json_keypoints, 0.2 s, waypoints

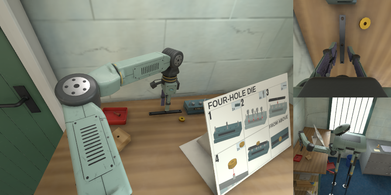R 751 -96 935, 0 0 -100, -99 -13 0, 32. Base. Camera 243 1 1352, 81 1 -59, 1 -100 0
{"arm": {"points": [751.2, -95.9, 1054.8, 776.7, -92.1, 934.8, 725.4, -99.0, 934.8]}, "base": [0.0, 0.0, 0.000]}

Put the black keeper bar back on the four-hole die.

{"arm": {"points": [751.2, -96.9, 1045.8, 776.7, -93.1, 925.8, 725.4, -100.0, 925.8]}}
